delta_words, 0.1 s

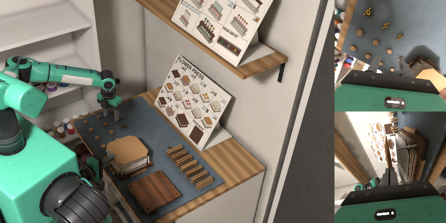R -232 1272 1215, 66 8 75, -6 100 -5, 3. L -261 1252 1464, 0 100 0, 84 0 -54, 55. Base. Camera 1366, 0 64 77, 100 0 0

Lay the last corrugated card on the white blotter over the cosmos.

R down 14 tipright 1 close 3 L right 0 tipaway 0 B500500500
